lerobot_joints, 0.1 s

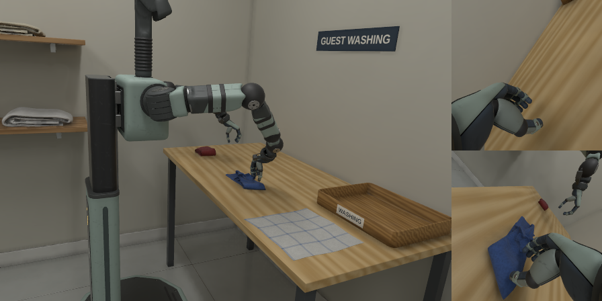R joints 103 22 31 79 -4 -33 -97, 528 -100 56, 0 3 -100, 4 100 3, 40, tips 12 13 104, 17 66 105, 3 66 105, -11 66 102. L joints 86 54 90 90 52 18 -69, 594 272 127, 1 0 -100, -99 15 -1, 33, tips 13 -17 104, 18 -62 105, 3 -62 105, -10 -62 102. Torso joints 760. Base. Camera -234 -1326 548, 43 87 -26, 90 -43 6
{"right_j1.pos": 103.5, "right_j2.pos": 22.2, "right_j3.pos": 30.9, "right_j4.pos": 79.1, "right_j5.pos": -3.9, "right_j6.pos": -33.3, "right_j7.pos": -97.0, "right_grip.pos": 50, "right_thumb_x.pos": 12.5, "right_thumb_y.pos": 13.0, "right_thumb_z.pos": 104.5, "right_index_x.pos": 17.2, "right_index_y.pos": 66.1, "right_index_z.pos": 105.0, "right_middle_x.pos": 3.3, "right_middle_y.pos": 65.8, "right_middle_z.pos": 105.1, "right_ring_x.pos": -10.8, "right_ring_y.pos": 66.3, "right_ring_z.pos": 102.0, "left_j1.pos": 86.0, "left_j2.pos": 53.7, "left_j3.pos": 89.9, "left_j4.pos": 90.1, "left_j5.pos": 52.0, "left_j6.pos": 18.4, "left_j7.pos": -68.8, "left_grip.pos": 41, "left_thumb_x.pos": 13.0, "left_thumb_y.pos": -16.6, "left_thumb_z.pos": 104.3, "left_index_x.pos": 17.5, "left_index_y.pos": -61.9, "left_index_z.pos": 104.9, "left_middle_x.pos": 3.2, "left_middle_y.pos": -61.9, "left_middle_z.pos": 105.2, "left_ring_x.pos": -10.5, "left_ring_y.pos": -61.9, "left_ring_z.pos": 102.1, "t1.pos": 759.6, "forward.pos": 0.0, "left.pos": 0.0, "turn_left.pos": 0.0}

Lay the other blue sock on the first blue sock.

{"right_j1.pos": 99.6, "right_j2.pos": 21.5, "right_j3.pos": 30.4, "right_j4.pos": 76.4, "right_j5.pos": -5.4, "right_j6.pos": -32.7, "right_j7.pos": -98.1, "right_grip.pos": 50, "right_thumb_x.pos": 12.6, "right_thumb_y.pos": 13.1, "right_thumb_z.pos": 104.5, "right_index_x.pos": 17.7, "right_index_y.pos": 66.6, "right_index_z.pos": 105.3, "right_middle_x.pos": 3.2, "right_middle_y.pos": 66.2, "right_middle_z.pos": 104.8, "right_ring_x.pos": -10.7, "right_ring_y.pos": 66.4, "right_ring_z.pos": 102.0, "left_j1.pos": 86.0, "left_j2.pos": 53.6, "left_j3.pos": 89.9, "left_j4.pos": 90.0, "left_j5.pos": 52.0, "left_j6.pos": 18.4, "left_j7.pos": -68.8, "left_grip.pos": 41, "left_thumb_x.pos": 13.0, "left_thumb_y.pos": -15.9, "left_thumb_z.pos": 104.2, "left_index_x.pos": 17.5, "left_index_y.pos": -62.6, "left_index_z.pos": 105.1, "left_middle_x.pos": 4.0, "left_middle_y.pos": -62.7, "left_middle_z.pos": 104.5, "left_ring_x.pos": -10.5, "left_ring_y.pos": -61.9, "left_ring_z.pos": 102.1, "t1.pos": 759.6, "forward.pos": 0.0, "left.pos": 0.0, "turn_left.pos": 0.0}
